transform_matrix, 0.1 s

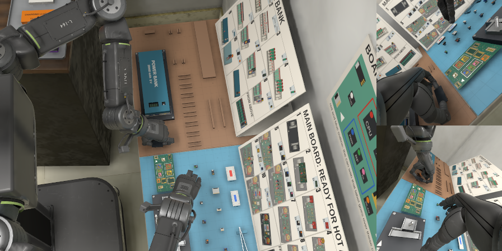R 464 -94 932, 0 1 -100, 42 91 1, 81, tips 13 -10 103, 18 89 104, 3 90 105, -10 90 102, -24 88 86. L 420 87 858, -2 0 -100, -99 11 2, 18, tips 14 -17 91, 14 -59 91, 5 -38 54, -8 -35 49, -18 -33 45. Base. Camera 417 -417 2140, 7 39 -92, 99 -16 1
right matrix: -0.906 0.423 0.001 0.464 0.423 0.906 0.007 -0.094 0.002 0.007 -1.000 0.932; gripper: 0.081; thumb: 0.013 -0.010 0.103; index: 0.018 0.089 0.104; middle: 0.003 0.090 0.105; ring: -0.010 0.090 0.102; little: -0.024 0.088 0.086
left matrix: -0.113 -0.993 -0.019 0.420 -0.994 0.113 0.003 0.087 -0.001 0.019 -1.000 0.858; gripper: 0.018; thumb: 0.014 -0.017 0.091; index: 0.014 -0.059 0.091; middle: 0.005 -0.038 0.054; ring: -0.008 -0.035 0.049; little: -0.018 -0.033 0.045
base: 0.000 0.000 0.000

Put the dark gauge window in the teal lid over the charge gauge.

right matrix: -0.906 0.423 0.001 0.464 0.423 0.906 0.008 -0.094 0.002 0.007 -1.000 0.932; ring: -0.011 0.090 0.102
left matrix: -0.113 -0.993 -0.018 0.420 -0.994 0.113 0.003 0.088 -0.001 0.019 -1.000 0.864; gripper: 0.003; thumb: 0.014 -0.020 0.089; index: 0.015 -0.054 0.090; ring: -0.008 -0.035 0.048; little: -0.018 -0.034 0.044
